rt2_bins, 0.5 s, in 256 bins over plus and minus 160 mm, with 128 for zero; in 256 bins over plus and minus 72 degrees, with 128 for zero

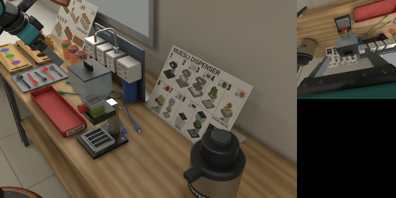R 409 -94 426, 53 7 -84, -13 99 0, 110. Base. Camera 245 -946 835, 42 71 -57, 86 -51 0

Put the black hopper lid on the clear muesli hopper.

0 128 128 128 128 128 128 0 128 128 128
